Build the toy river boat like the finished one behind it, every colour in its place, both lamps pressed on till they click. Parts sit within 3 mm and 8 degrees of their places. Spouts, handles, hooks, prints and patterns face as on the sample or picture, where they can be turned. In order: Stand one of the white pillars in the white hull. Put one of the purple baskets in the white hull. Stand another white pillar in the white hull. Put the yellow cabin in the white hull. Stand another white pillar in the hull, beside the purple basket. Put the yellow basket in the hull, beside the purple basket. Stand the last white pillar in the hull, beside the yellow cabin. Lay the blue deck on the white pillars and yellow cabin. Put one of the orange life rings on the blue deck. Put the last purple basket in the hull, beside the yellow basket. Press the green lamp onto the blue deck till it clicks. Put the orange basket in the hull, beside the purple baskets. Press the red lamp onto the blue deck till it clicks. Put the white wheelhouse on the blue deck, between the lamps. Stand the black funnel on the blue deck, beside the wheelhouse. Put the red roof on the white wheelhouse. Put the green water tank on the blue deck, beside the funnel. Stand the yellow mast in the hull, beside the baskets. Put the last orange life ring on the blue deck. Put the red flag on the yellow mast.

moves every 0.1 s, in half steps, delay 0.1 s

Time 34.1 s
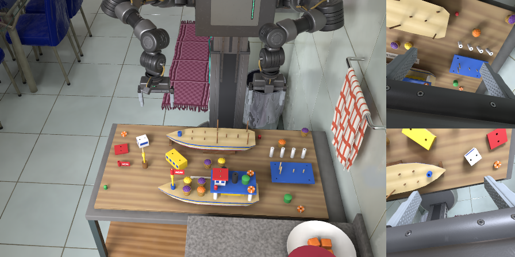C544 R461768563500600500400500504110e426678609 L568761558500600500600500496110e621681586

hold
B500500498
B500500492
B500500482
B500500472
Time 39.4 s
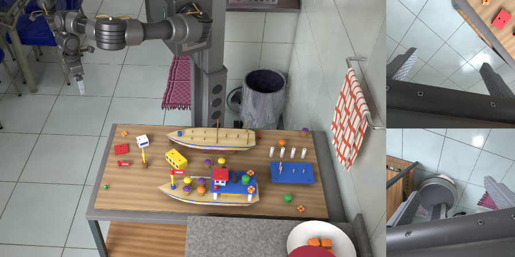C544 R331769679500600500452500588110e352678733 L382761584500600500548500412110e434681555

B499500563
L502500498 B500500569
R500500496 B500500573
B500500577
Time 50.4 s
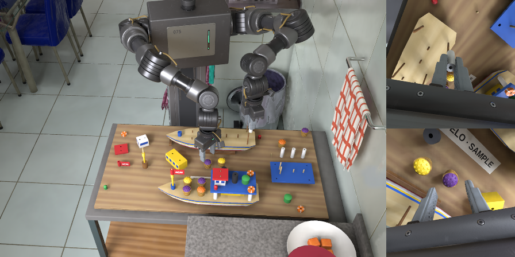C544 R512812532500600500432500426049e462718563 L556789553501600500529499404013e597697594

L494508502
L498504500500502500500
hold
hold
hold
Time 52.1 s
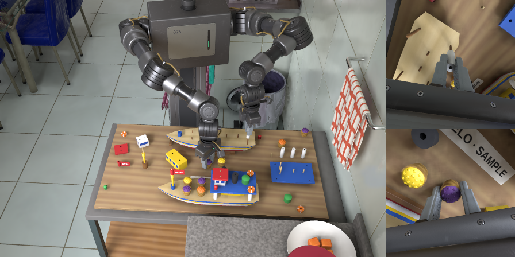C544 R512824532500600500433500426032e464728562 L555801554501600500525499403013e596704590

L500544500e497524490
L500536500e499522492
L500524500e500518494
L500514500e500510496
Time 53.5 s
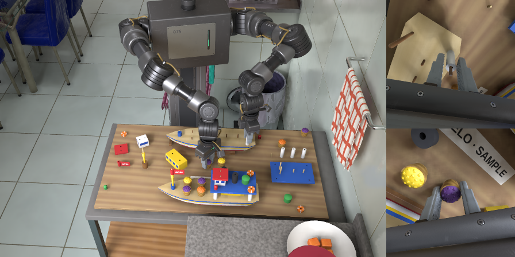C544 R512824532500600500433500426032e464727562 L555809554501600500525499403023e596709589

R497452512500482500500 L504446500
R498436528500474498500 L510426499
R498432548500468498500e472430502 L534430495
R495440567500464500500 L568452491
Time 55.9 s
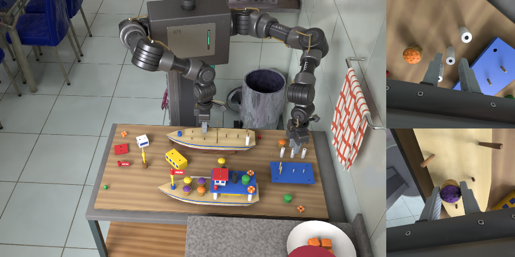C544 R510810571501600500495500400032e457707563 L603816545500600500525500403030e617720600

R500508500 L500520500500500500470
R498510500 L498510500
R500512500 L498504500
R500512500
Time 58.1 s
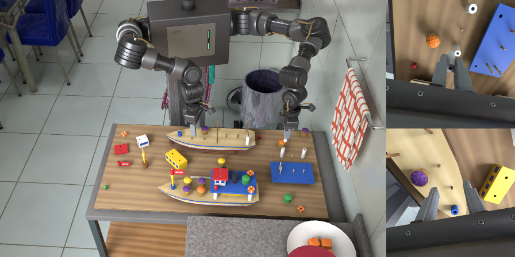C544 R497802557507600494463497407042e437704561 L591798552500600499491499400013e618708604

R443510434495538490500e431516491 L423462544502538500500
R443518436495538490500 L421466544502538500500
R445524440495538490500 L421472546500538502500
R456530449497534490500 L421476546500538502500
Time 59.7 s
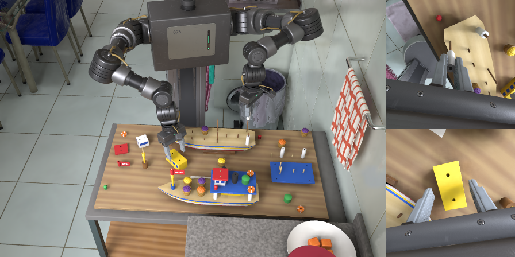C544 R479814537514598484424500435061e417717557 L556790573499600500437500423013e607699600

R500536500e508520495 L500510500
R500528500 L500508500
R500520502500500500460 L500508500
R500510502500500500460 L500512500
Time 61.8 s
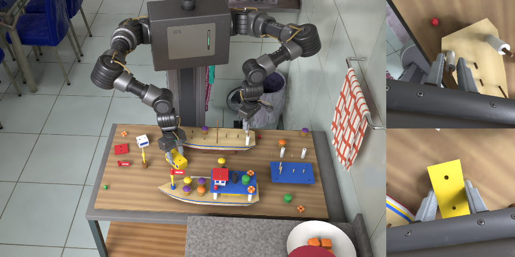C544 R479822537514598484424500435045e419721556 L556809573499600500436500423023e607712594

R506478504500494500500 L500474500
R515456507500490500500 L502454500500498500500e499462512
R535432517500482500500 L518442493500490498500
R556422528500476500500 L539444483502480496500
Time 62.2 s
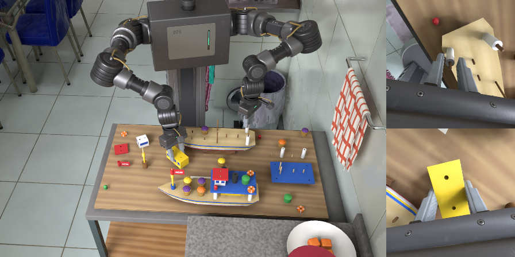C544 R481816537514598485427500431045e419718557 L557803572499600500437500423023e607709595

R575420535500470500500 L564464471502470494500
R585424538500468500500e561442516 L583488462501464492500
R591430539500468500500 L593506457501460490500
R593434541500470500500 L593510455501460490507
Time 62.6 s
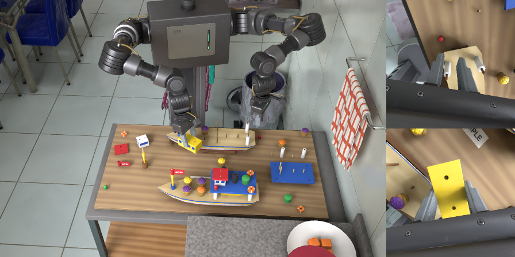C544 R499799545518598488445500416045e431704560 L572797565504600502458503409023e612705600

R596440545500470500500 L593512455499460488500
R598448545500470500500 L591516457497460488500e506512500
R604462546500468500500 L591520457497458488500e504516496
R606476548500470500500 L591522457497460488500e499518492
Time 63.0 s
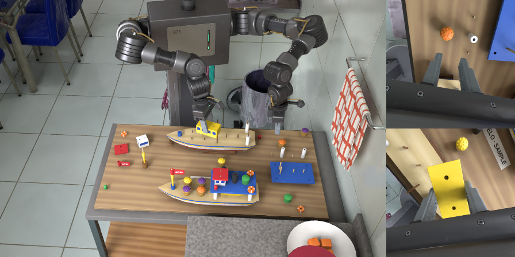C544 R518788554519598492464500407045e447698564 L591800556511599503485505401030e614707601

R606504548500470500500 L591526455495460488500
R595532543500470500500e590524521 L587528457495462488500
R571558533500472498500e571538513 L577528462495464488500
R544570521500476498500 L566530469495470490500
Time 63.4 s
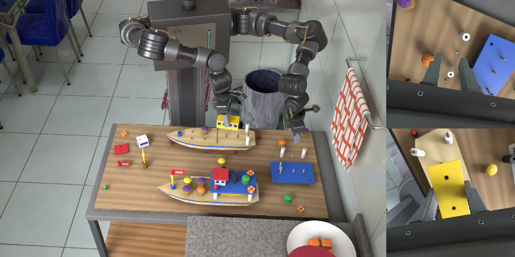C544 R538793563520598497484500401045e465702569 L608805548517598505513503401030e613713598

R519566509500482498500 L542528477495478492500
R504550504500486500500 L525524486498484494500
R500526502 L510514493
L504504498498496498500
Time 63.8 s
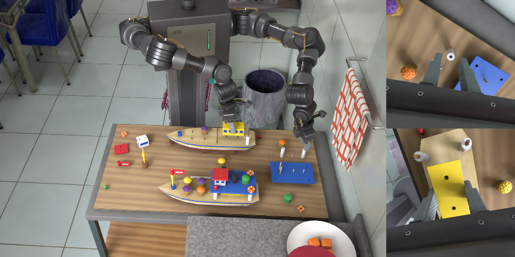C544 R540803564520598499495500400045e469708568 L615810545520598506524501403030e612717596

hold
hold
hold
hold
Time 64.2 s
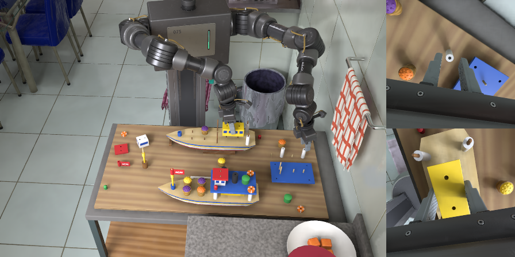C544 R540803564520598499495500400045e469709568 L615810544520598505525500403030e612718596

R498504498 L500514502
R498510498 L502528504
R498512498 L502538504
R498510500 L502536500
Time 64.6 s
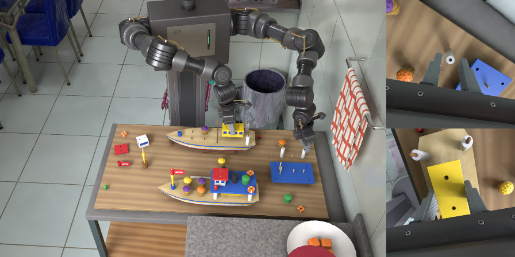C544 R540805564520598499494500400045e469710568 L615814545520598505525500403030e612719595

R498506500 L500528498
R500506502 L500520500500500500470
R500510500 L498510500
R500516502
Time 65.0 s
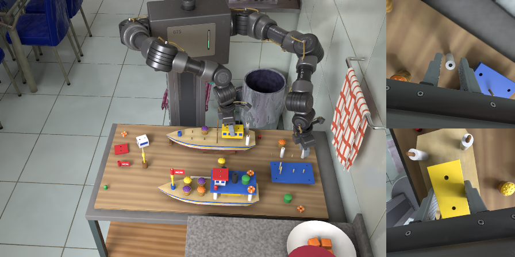C544 R540806564520598499494500400045e469711567 L615819545520598505525500403030e612723595

R500518500 L500500500
R500518500
R500514500
hold
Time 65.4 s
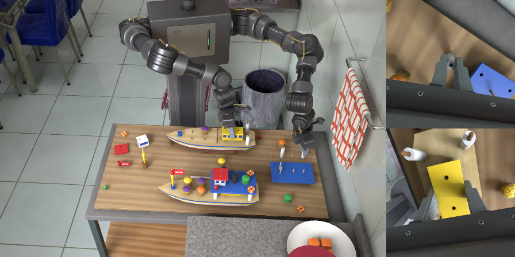C544 R540810564520598499494500400045e470713567 L615819545520598505525500403013e612724595

R500502500
hold
hold
R498500500500500500510
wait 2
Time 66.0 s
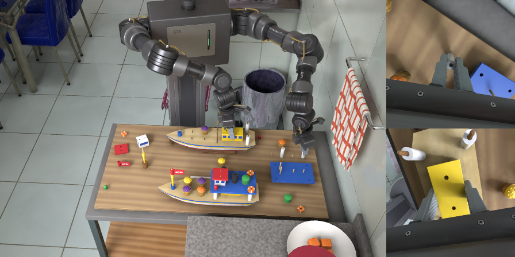C544 R540810564520598499494500400054e470714567 L615819545520598505525500403013e612724595

hold
R500488502 L498490500500502500500
R500468502 L498470500500504500500
R495444492500506500500e488456507 L484452505500514500500
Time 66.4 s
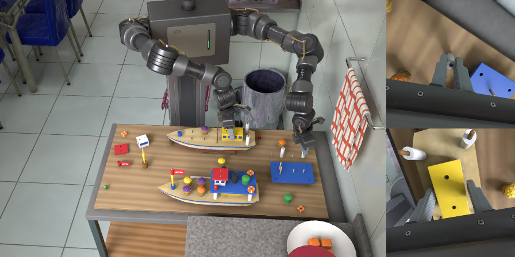C544 R540808564520598499494500400055e469713567 L615817545520598505524500403013e612722595

R484428475500514500500 L463444513500526500500
R468428452500522500500 L439446521500534500500e499450510
R451446431500526500500 L426454524502538500500e495450510
R439468414500526500500 L420460524502540500500
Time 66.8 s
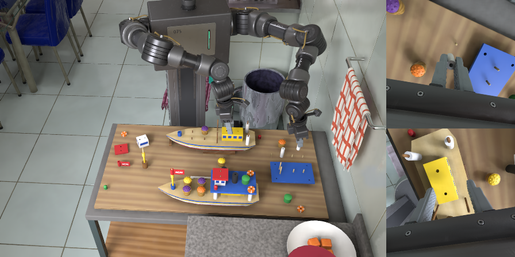C544 R534795556520598496481500402055e462704567 L605807548521598500503500400013e613713598

R437486406500526500500 L420466524502540500500
R437500406500524500494 L420468526500540500500
R437508406500526500500 L418470528500540500500
R442512416500524500500e469514486 L416472526500540500500
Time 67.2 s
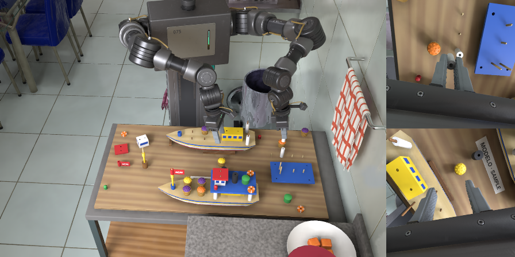C544 R523793539519598493467500406049e455704564 L591801552521598495478500402013e611707598

R448514426500522500500e477512490 L414474526502540500500
R460512441498516500500 L414476526502542500500
R473510458498512500500 L414476528502540500500
R484506475 L416478528500540500500e459472489
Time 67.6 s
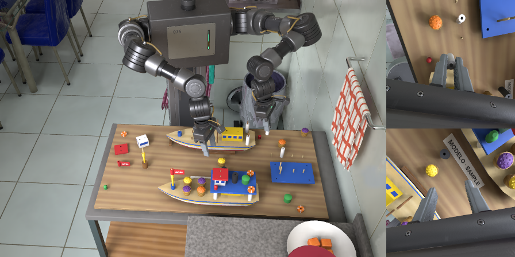C544 R513796525518598490453500412049e449707561 L571795559519598489449501414013e604701596

R493502488 L414478528500540502500e459470491
L414480528500540502500
L414480528500540500500
L412484529500540500500
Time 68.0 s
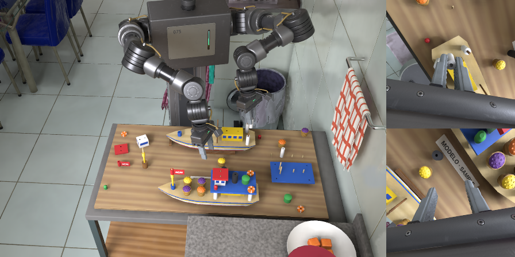C544 R512797523518598490453500412049e449708561 L554791564515598484427500432013e594695594

L412484527500540500500
L412486529502540500500
L412488529500540500500e437480489
L418492526500538500500
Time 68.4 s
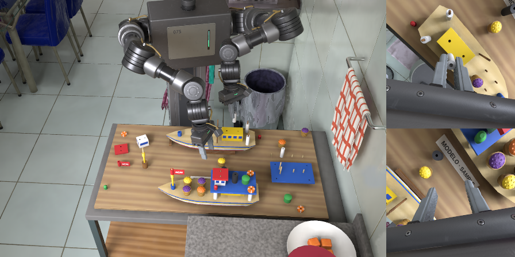C544 R512797523518598490453500412049e449708561 L537788570511598481411501455013e582692591

L426496524500534500500
L443502520500526500500
L463510513500518502500
L479510508500512502500
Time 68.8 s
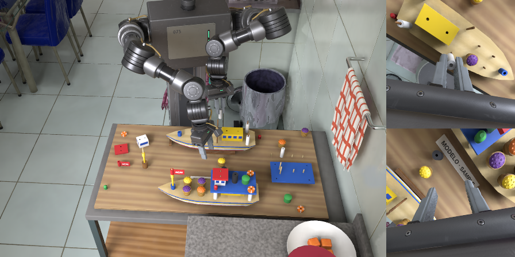C544 R512797523518598490453500412049e449708561 L524788574507597479404501473013e573691589

hold
hold
L500500500
hold
hold
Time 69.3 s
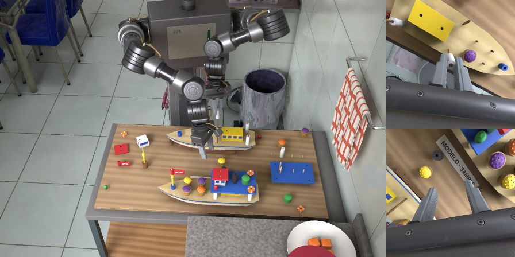C544 R512797523518598490453500412049e449708561 L523789574506598479403500475013e572692588

L502504500
L502510500
L502510500
L500508500
L500506500
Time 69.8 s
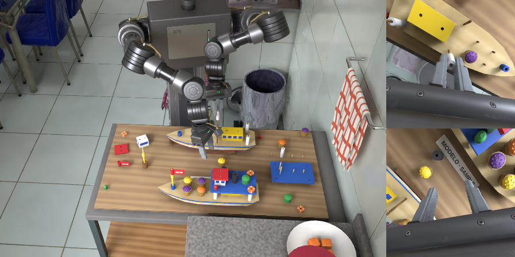C544 R512797523518598490453500412049e449708561 L524791574506598479403500475013e572693588

L500508500
L500514500
L500522500
L500532500
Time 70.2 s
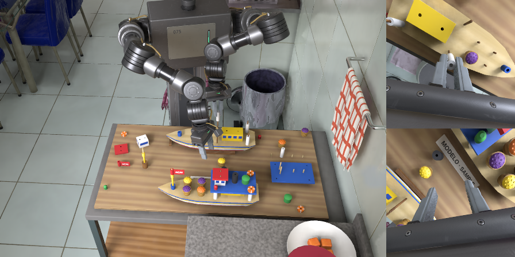C544 R512797523518598490453500412049e449708561 L524792574506598479403500475013e572694587

L500540500
L500546502
L500546502e487530487
L500542502e487526489
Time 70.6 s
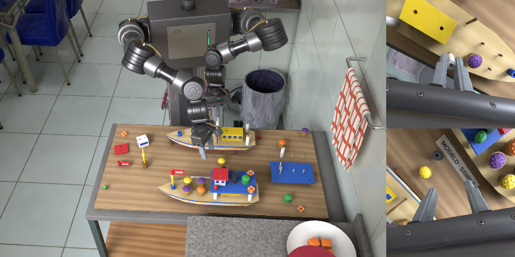C544 R512797523518598490453500412049e449708561 L524801574506598479403500475013e570702583

L500536500e491528489
L500526500
L500516500
hold
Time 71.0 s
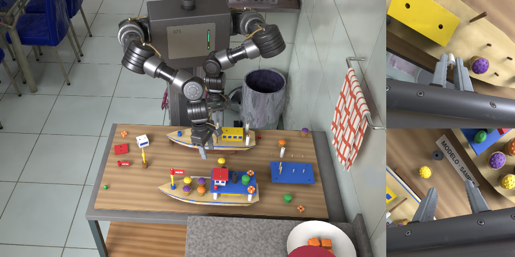C544 R512797523518598490453500412049e449708561 L524808574506598479403500475013e569706582

hold
L500500500500500500510
hold
hold
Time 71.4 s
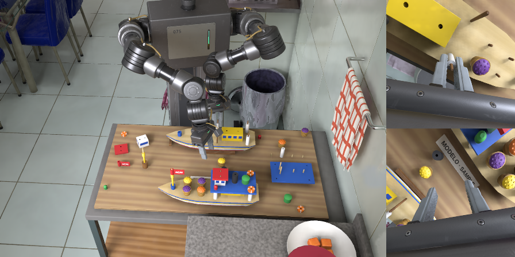C544 R512797523518598490453500412049e449708561 L524808574506598479403500475023e569707582

hold
L500496500
L500478500
L500456500
L506432498502498500500
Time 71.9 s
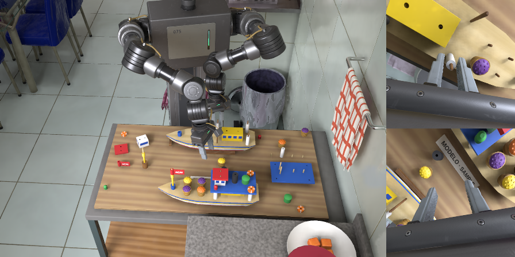C544 R512797523518598490453500412049e449708561 L524807574506598479403500475023e570706582

L518420495504496502500
L547432482504492504500
R504502502 L578456468506490504500
R517512511500502500500 L599484459508488503500e599498535
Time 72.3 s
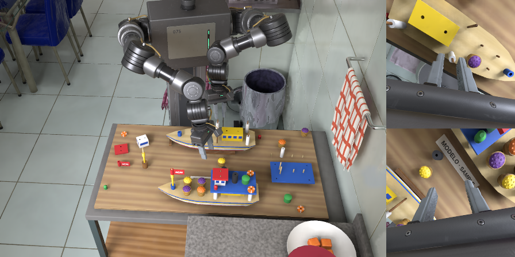C544 R512797523518598490453500412049e449708561 L530792572505598481404499471023e582695589

R532524522 L603500456508488503507e595508533
R547540533 L601512458508488503500e586520530
R557550540 L601518458508488503500e578526526
R555558540 L601524458508488503500
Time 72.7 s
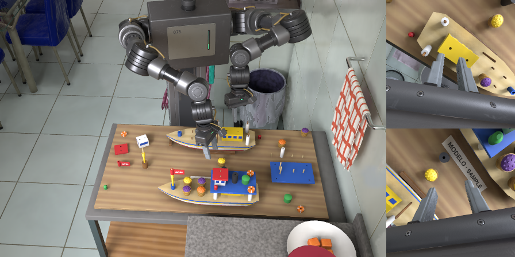C544 R519802528518598490452500412049e455713561 L550792563504599488407499464030e600698595

R547556533 L601528458506488504500
R528548520 L597532459506488504500
R515536511 L595536459506486502500
R504520504 L593538461508486501500
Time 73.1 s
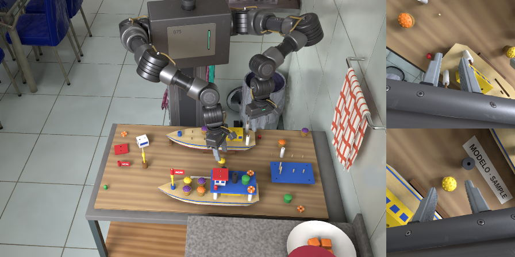C544 R527813534518598490452500412049e462720562 L570798555501600493410498456030e610705599

L590540463508488501500
L578540468506490502500
L564538473504492502500e504526494
L543532481502494502500
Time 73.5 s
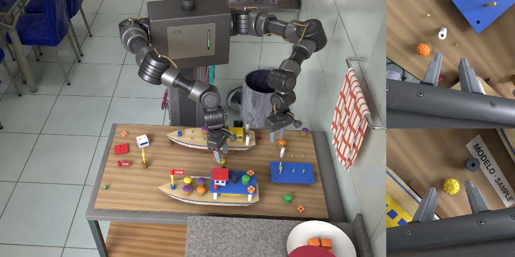C544 R527814534518598490452500412049e462721562 L587806548500600499414500449030e613712598

L525526488502496500500
L512516495e502520496
L504506500
hold
